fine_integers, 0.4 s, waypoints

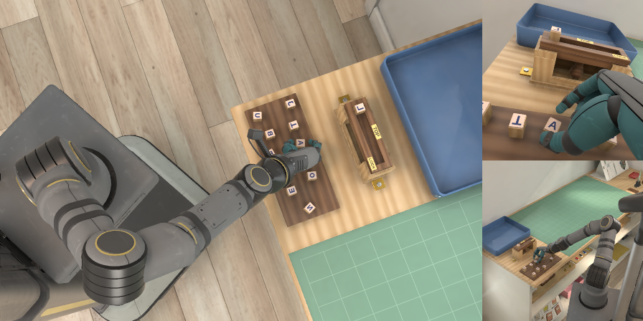R 416 -273 43, 38 34 -86, 66 -75 0, 17, tips 13 18 104, 13 60 106, 5 36 62. Base. Camera 162 -346 1319, 11 11 -99, 66 -75 -1
41595,-27303,4329,-26760,-10066,-7335,1701,1290,1847,10432,1304,5990,10570,525,3627,6192,0,0,0

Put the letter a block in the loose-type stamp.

41562,-27357,2894,-26759,-10069,-7333,598,1300,2530,10431,1307,5106,10575,522,3680,6143,10,-2,-1
